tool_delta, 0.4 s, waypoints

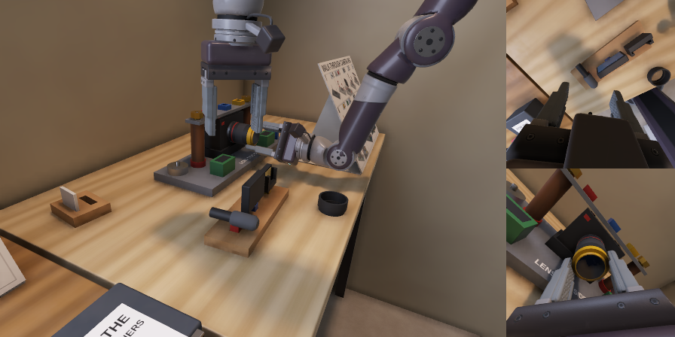R 17 251 781, -89 -1 45, 23 -86 45, 53. L -24 139 489, -1 100 0, 94 1 35, 66. Base. Camera 331, 2 40 92, 100 -5 0

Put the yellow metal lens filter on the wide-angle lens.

R499500498501499500511 L499500499500500500500 B500500500
